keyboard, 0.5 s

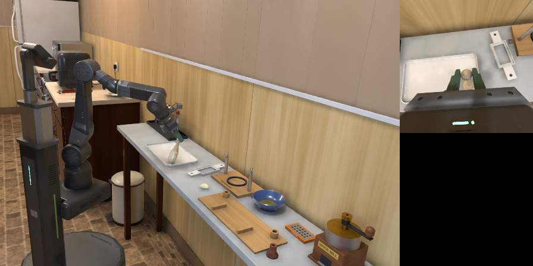R -70 564 1616, 50 83 26, 46 0 -89, 28. Base. Camera 691, 2 31 95, 100 -6 0

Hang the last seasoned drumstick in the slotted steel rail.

> a29 r50 w64 x1
